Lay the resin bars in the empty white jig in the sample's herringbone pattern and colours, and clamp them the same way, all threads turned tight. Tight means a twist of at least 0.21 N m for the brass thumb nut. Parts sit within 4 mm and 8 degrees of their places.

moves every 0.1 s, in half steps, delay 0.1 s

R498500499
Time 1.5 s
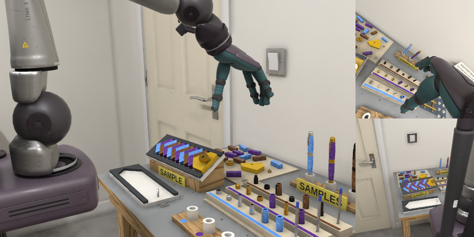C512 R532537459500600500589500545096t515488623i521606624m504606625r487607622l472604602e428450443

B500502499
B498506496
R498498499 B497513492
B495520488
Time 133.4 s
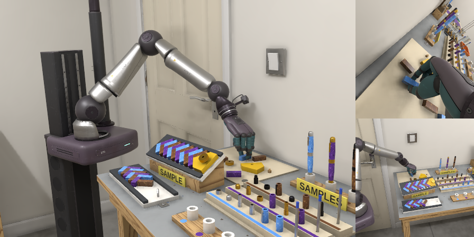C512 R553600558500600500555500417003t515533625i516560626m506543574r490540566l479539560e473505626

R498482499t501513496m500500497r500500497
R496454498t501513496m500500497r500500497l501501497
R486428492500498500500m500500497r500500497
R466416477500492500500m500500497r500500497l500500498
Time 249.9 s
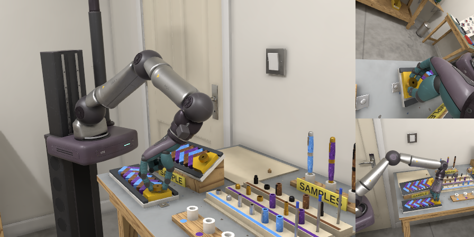C512 R482595486499600500401499516020t515528624i524563625m506563625r490540558l479540553e475522562

Rr499501499l500501499
R498498499t503511497i499494498l500501499
R498498499500494500500t502509498i499495499
R498498499500464500500t501503500i500498500m500498500r501500500
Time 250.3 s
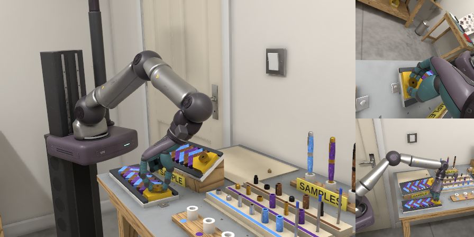C512 R482595486500600500402500517020t515528624i524563625m506563625r490541556l478541551e475522562

R498498499500428500500t500499500i500501500m500501500l500499501
R498498499500402500500t500497500i500503500m500503500e485426570
R498498499500390500500t500495500i500505500m500505500
R499498502500388500500t500495500i500505500m500506500r499499504l501499502
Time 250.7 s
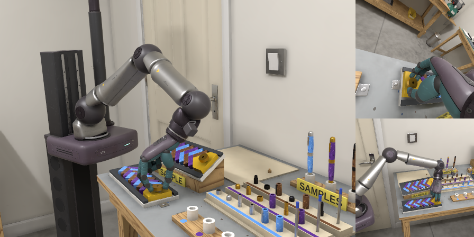C512 R482595485500600500403500477026t515525624i524566625m506566625r491541557l478541552e473511572

R498498504500386500500t500498500r499499503l501499505
R498496504498386499500r500499507
R499498502498386499500t500507500i500495500m501495500r500500507l500499505
R497498501498388499500t500506500i500495500
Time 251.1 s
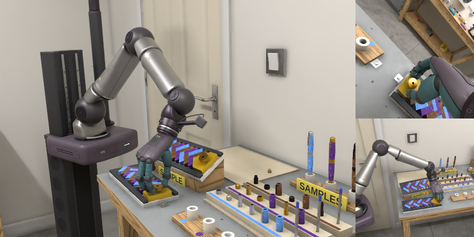C512 R482595486500600501438501421033t515522624i524570625m506571625r490540563l479539557e463498580

R497500501498394499500t500506500i500495500m500495500l500500502
R497498501498424499500t500504499i499499499m500499499
R497498501498468499500t501514496i499494498m500495497r500500498l501501499
R497498501500534500500t502524491i498489496m500490495r500500497l501500497
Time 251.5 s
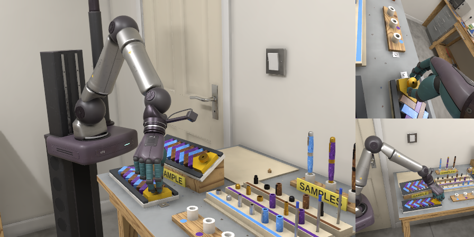C512 R482595486500600500490500401023t516527624i524565625m506565625r490540566l478539559e452492579

R498498499500588500500t502529489i498486496m499487495r500500497l501500497e570542509
R496498498500624500500t502529488i498486495m499487495r500500497
R496498498498638499500t503530488i498485495m499486495r500500497l500500498
R496498498499642502500t503529489i498487496m500488496r500500497l500500498
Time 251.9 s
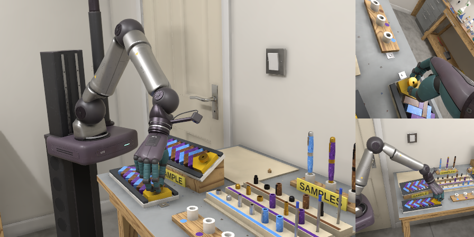C512 R483595486501600501445501417019t515529624i524563624m506564624r490540562l479539556e465500579

R496498500499644502500t503526490i498489497m500490496r500500497l500501498
R497498501500644500500t503523492i498491497m500491496r500500497l500501498
R497500501500628500500t503516495i499494498m500494497
R497498501502550501500t501506499i500498499m500497499r500500501l500499500
